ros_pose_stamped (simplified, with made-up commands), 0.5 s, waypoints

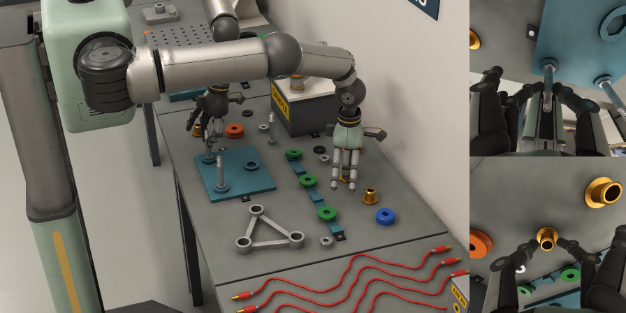R 653 -93 35, 0 0 -100, -49 -87 0, 29, tips 0 -25 145, 23 102 130, 0 23 147, -23 103 129. L 319 106 84, -27 -4 -96, 22 -98 -2, 12, tips 0 17 145, 23 -78 145, 0 -13 147, -23 -78 145. Base. Camera 45 -1434 1067, 18 81 -56, 96 -26 -6
right_pose: {position: {x: 0.6528, y: -0.0926, z: 0.0351}, orientation: {x: -0.968, y: 0.253, z: -0.002, w: 0.002}}
right_gripper: {position: 0.0295}
right_thumb: {thumb_x: 0.0000, thumb_y: -0.0247, thumb_z: 0.1449}
right_index: {index_x: 0.0230, index_y: 0.1019, index_z: 0.1297}
right_middle: {middle_x: 0.0000, middle_y: 0.0225, middle_z: 0.1467}
right_ring: {ring_x: -0.0230, ring_y: 0.1025, ring_z: 0.1290}
left_pose: {position: {x: 0.3188, y: 0.1059, z: 0.0837}, orientation: {x: 0.984, y: 0.110, z: -0.137, w: 0.006}}
left_gripper: {position: 0.0123}
left_thumb: {thumb_x: 0.0000, thumb_y: 0.0166, thumb_z: 0.1448}
left_index: {index_x: 0.0230, index_y: -0.0779, index_z: 0.1452}
left_middle: {middle_x: 0.0000, middle_y: -0.0135, middle_z: 0.1467}
left_ring: {ring_x: -0.0230, ring_y: -0.0780, ring_z: 0.1452}
base: {forward: 0.0000, left: 0.0000, turn_left: 0.000}

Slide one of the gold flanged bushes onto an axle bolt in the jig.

right_pose: {position: {x: 0.6528, y: -0.0927, z: 0.0277}, orientation: {x: -0.967, y: 0.253, z: -0.003, w: 0.002}}
right_gripper: {position: 0.0073}
right_thumb: {thumb_x: 0.0000, thumb_y: -0.0194, thumb_z: 0.1450}
right_index: {index_x: 0.0230, index_y: 0.1030, index_z: 0.1295}
right_middle: {middle_x: 0.0000, middle_y: 0.0160, middle_z: 0.1459}
right_ring: {ring_x: -0.0230, ring_y: 0.1026, ring_z: 0.1289}
left_pose: {position: {x: 0.3189, y: 0.1057, z: 0.0845}, orientation: {x: 0.985, y: 0.110, z: -0.137, w: 0.006}}
left_gripper: {position: 0.0261}
left_thumb: {thumb_x: 0.0000, thumb_y: 0.0248, thumb_z: 0.1450}
left_index: {index_x: 0.0230, index_y: -0.0860, index_z: 0.1412}
left_middle: {middle_x: 0.0000, middle_y: -0.0224, middle_z: 0.1467}
left_ring: {ring_x: -0.0230, ring_y: -0.0860, ring_z: 0.1412}
base: {forward: 0.0000, left: -0.0001, turn_left: 0.000}
